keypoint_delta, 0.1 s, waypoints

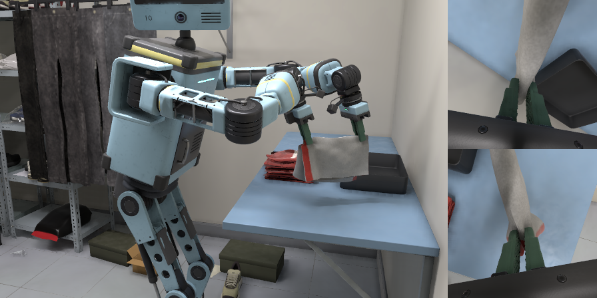R 273 305 1313, 35 94 4, 21 -4 -98, 9. L 459 305 1358, 31 95 3, -21 4 98, 12. Base. Camera 1361, 0 25 97, 100 0 0

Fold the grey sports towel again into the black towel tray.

R525485486496501502504499514 L510485526496501502504499514 B500500500
